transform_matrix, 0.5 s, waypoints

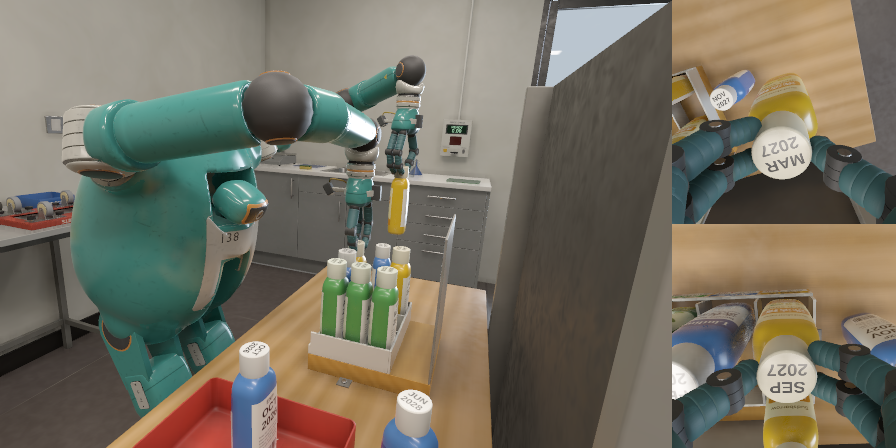R 399 64 207, 1 0 -100, 1 100 0, 28, tips 0 -23 145, 12 23 146, -12 22 146. L 448 280 361, 0 0 -100, 37 93 0, 27, tips 0 23 145, 12 -22 146, -12 -21 146. Base. Camera 610 -700 441, -31 92 -23, 94 33 5
right matrix: -1.000 0.005 0.007 0.399 0.005 1.000 -0.003 0.064 -0.007 -0.003 -1.000 0.207; gripper: 0.028; thumb: 0.000 -0.023 0.145; index: 0.012 0.023 0.146; middle: -0.012 0.022 0.146
left matrix: -0.929 0.370 0.000 0.448 0.370 0.929 0.004 0.280 0.001 0.004 -1.000 0.361; gripper: 0.027; thumb: 0.000 0.023 0.145; index: 0.012 -0.022 0.146; middle: -0.012 -0.021 0.146
base: 0.000 0.000 0.000

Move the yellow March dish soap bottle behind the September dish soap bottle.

right matrix: -1.000 0.005 0.006 0.431 0.005 1.000 0.008 0.063 -0.006 0.008 -1.000 0.213; gripper: 0.012; thumb: 0.000 -0.008 0.140; index: 0.012 0.011 0.142; middle: -0.012 0.012 0.143
left matrix: -0.929 0.370 0.000 0.448 0.370 0.929 0.004 0.279 0.001 0.004 -1.000 0.362; gripper: 0.012; thumb: 0.000 0.008 0.139; index: 0.012 -0.009 0.142; middle: -0.012 -0.010 0.143
